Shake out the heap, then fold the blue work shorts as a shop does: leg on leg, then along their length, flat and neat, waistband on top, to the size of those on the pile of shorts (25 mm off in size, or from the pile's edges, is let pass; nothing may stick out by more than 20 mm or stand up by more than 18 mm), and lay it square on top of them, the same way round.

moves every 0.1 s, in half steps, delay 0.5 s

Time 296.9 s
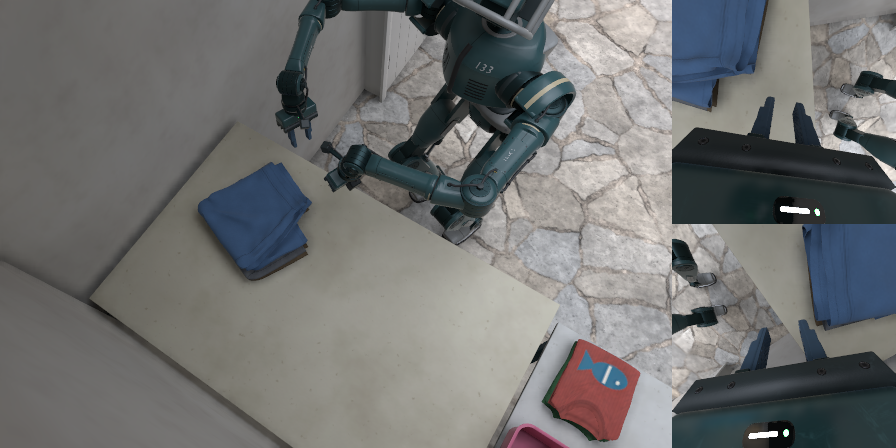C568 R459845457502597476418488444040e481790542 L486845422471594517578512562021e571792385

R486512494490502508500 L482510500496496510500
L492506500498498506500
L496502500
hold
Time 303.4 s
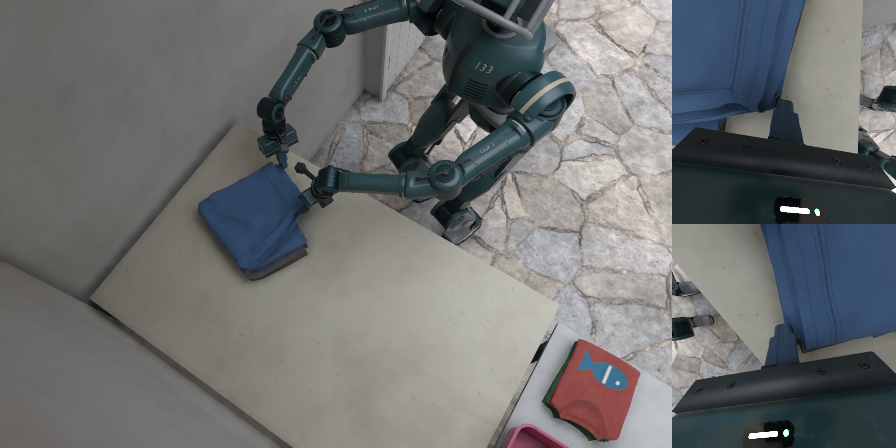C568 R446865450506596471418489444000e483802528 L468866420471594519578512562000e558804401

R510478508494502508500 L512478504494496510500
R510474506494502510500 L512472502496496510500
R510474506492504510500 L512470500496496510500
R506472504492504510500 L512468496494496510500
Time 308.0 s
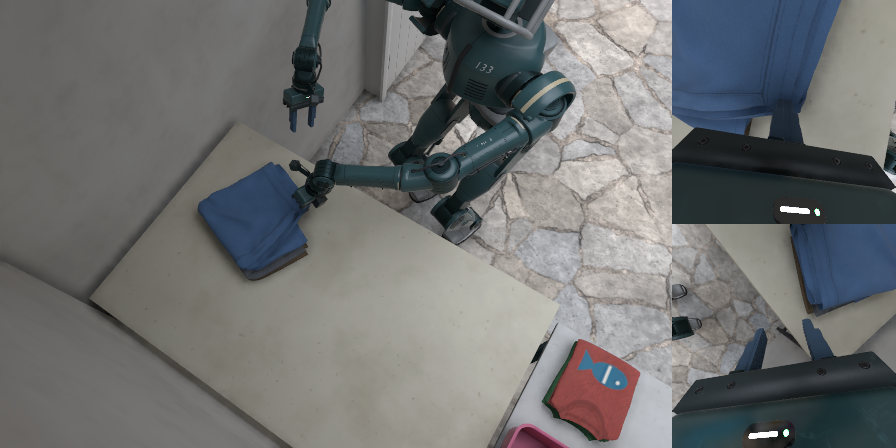C568 R461842468488591460419468451050e484790563 L460865415464593501574528562000e554802407

hold
hold
L500512500
L500514500
hold
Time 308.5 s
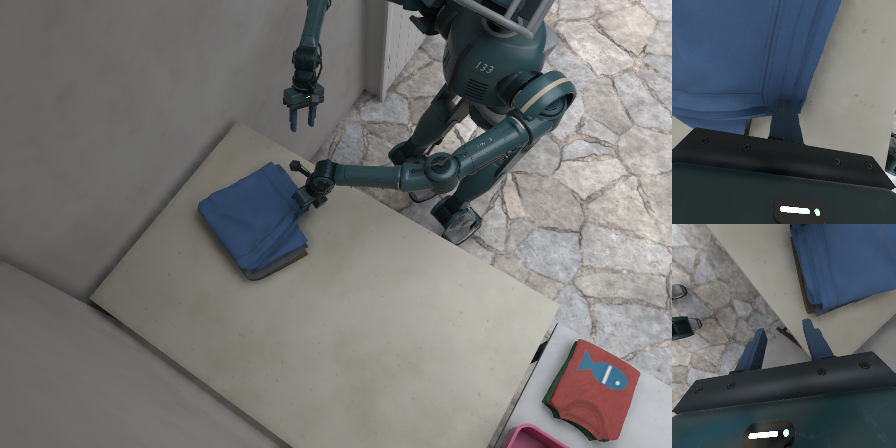C568 R461842468488591460419468451050e484790563 L460865415464593501574528562000e554803407

hold
L502512500
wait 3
L500514500
hold
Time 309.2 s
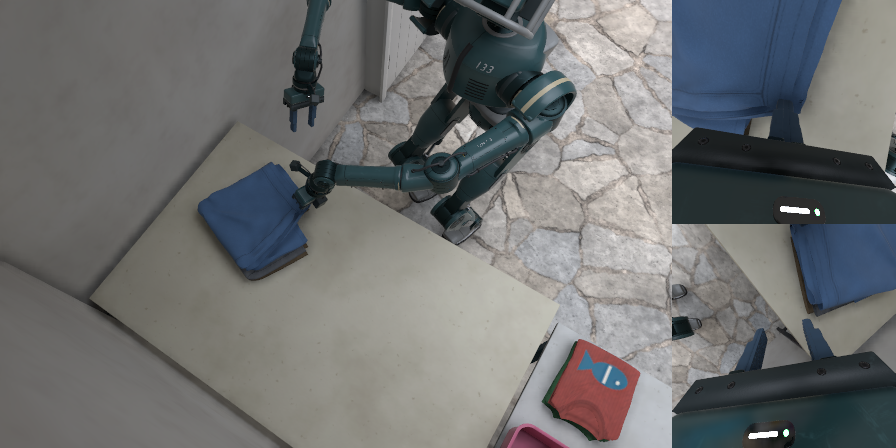C568 R461841468488591460419468451050e484790563 L460865415463593501574528562000e554803407

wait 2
L502502500
L502492500
L500476500500500498500
L500460502500500498500
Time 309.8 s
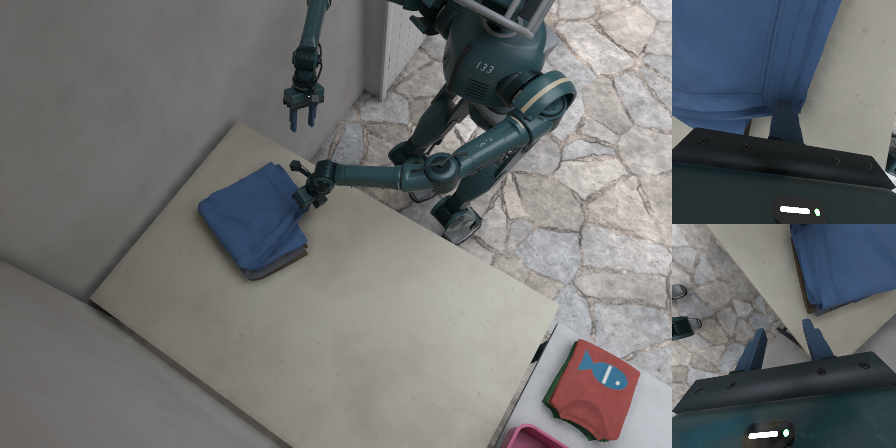C568 R461841468488591460419468451050e484790563 L460865415463593501574528562000e554803407

L502458502
L502468502500500500510
L504478502502500502500
L508484506504500504520
L514490508504498506500
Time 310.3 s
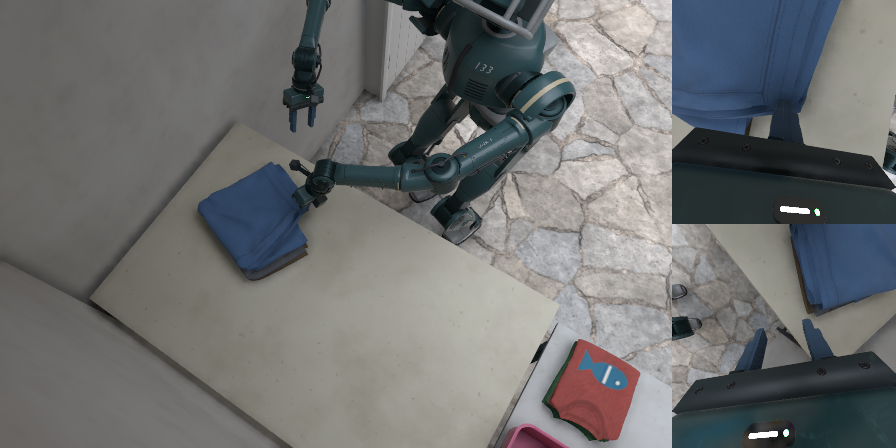C568 R461842468488591460419468451050e484790563 L460862415464593501574527562000e554800406

L520492508504498506514
L528492512506500506500
L534494514506500508514
L542496517506498508500
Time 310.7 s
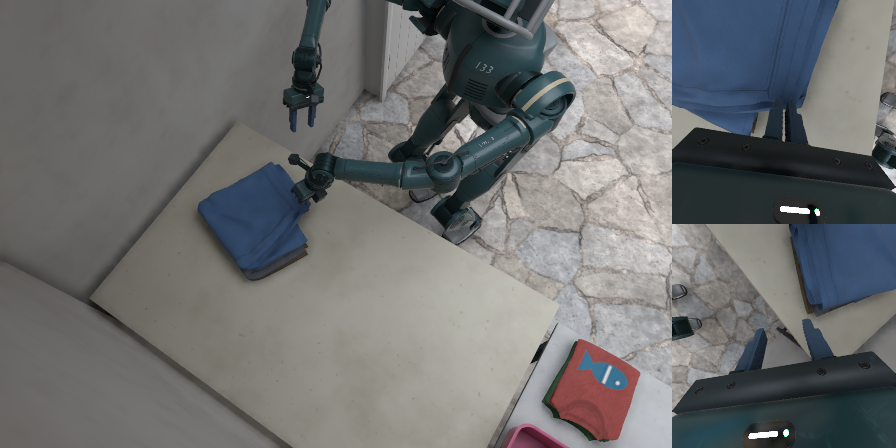C568 R461842468488591460419468451050e484790563 L461856415464593502574527562014e556797403

L544496519504498506509
L540496517504500504500
L530498512504500504500
L516500506
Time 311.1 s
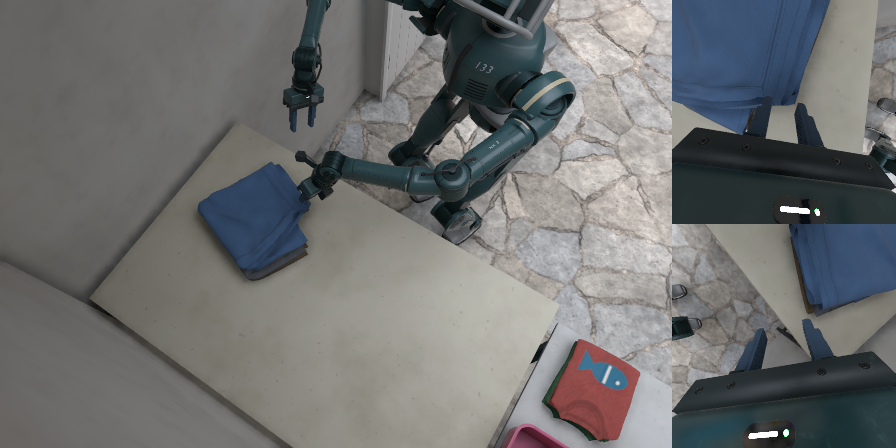C568 R461842468488591460419468451050e484790563 L466854418460591505572529563037e562796395

hold
hold
hold
L510492504
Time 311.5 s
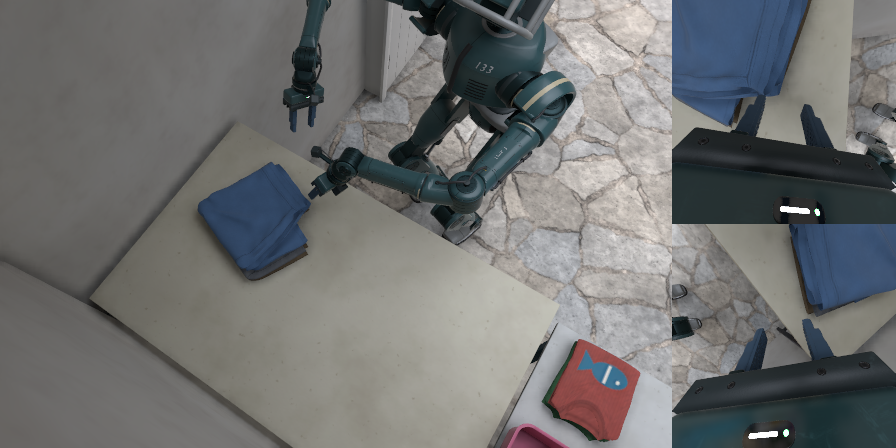C568 R461842468488591460419468451050e484790563 L474853421455589507570530565050e568796388

L520484510500500500505
L532470516
L542464523500500500508
L546460523
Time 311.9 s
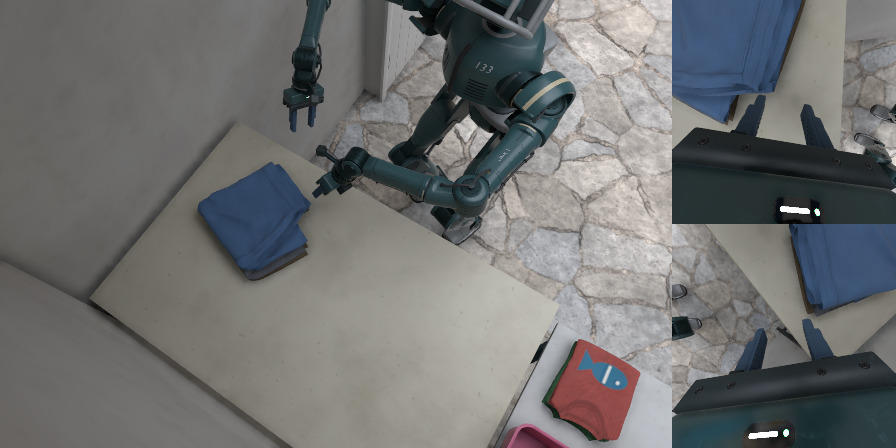C568 R461842468488591460419468451050e484790563 L476853421455589507570530565050e569796388

L546462523500502500500
L536468518
L526478514500500500500
L514488508
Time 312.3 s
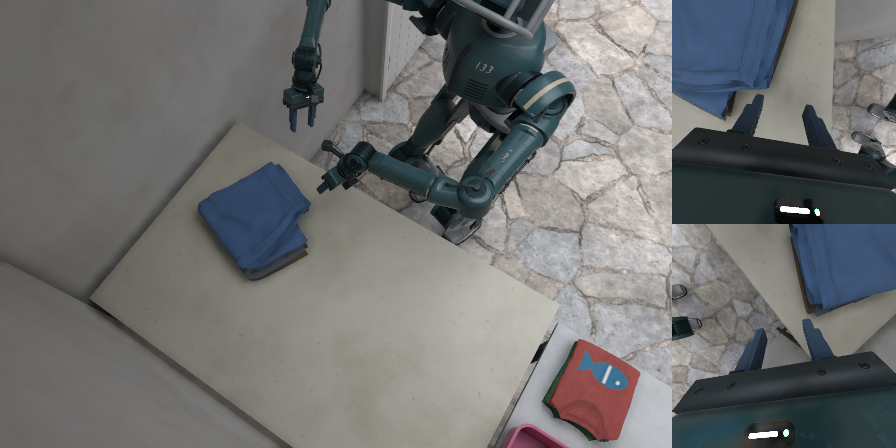C568 R461842468488591460419468451050e484790563 L482848425454589507570530565059e572792384

hold
hold
hold
hold
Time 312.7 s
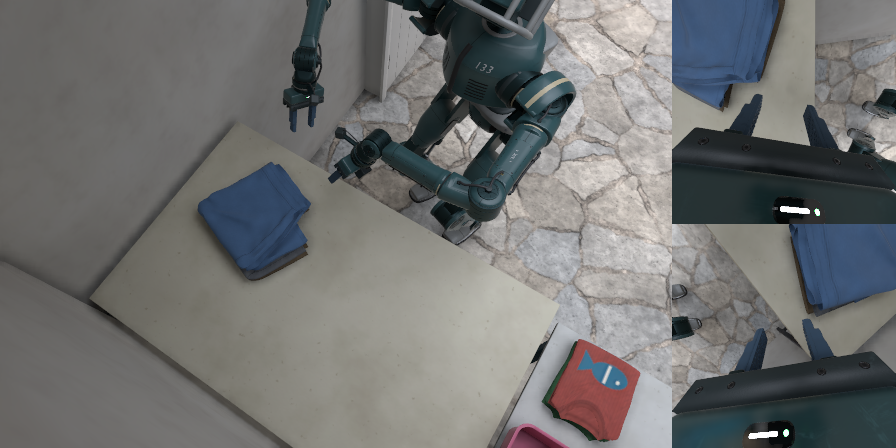C568 R461842468488591460419468451050e484790563 L490841429454589507570531565059e576788382

hold
hold
hold
hold
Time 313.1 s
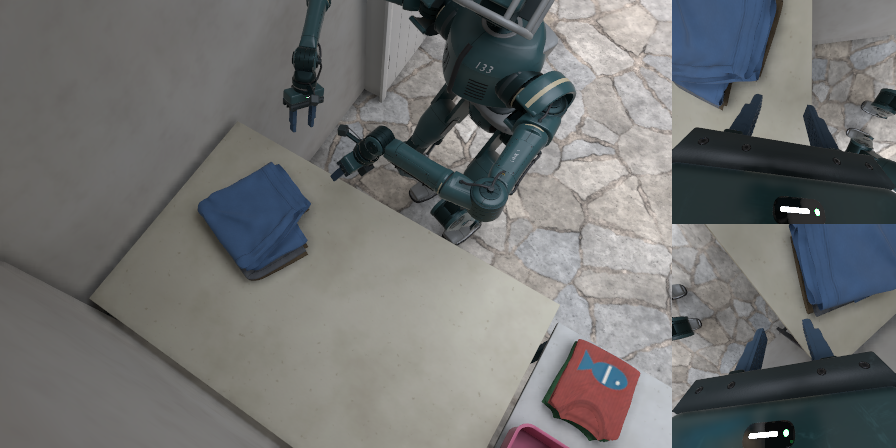C568 R461842468488591460419468451050e484790563 L490840429454589507570531565059e577788381

hold
hold
hold
hold
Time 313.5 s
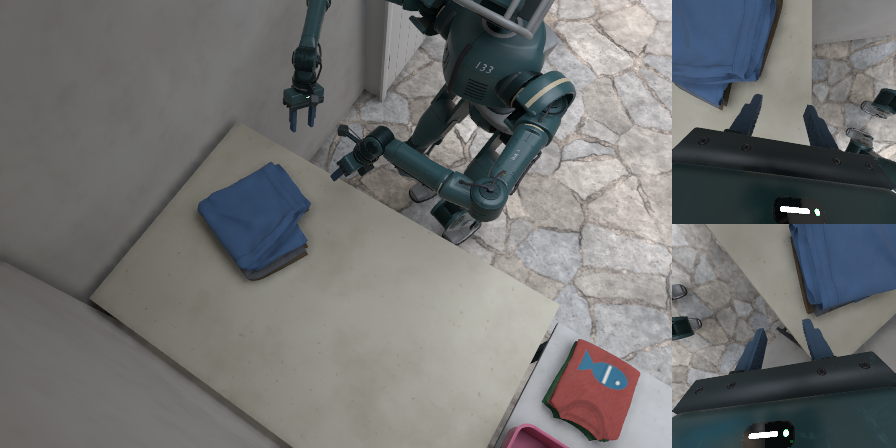C568 R461842468488591460419468451050e484790563 L490840429454589507570531565059e577788382

hold
hold
hold
hold
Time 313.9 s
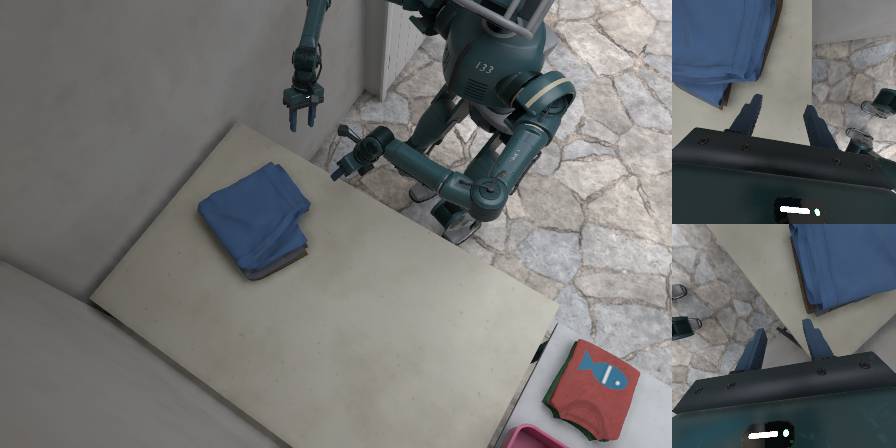C568 R461842468488591460419468451050e484790563 L490840429454589507570531565059e577788382

done
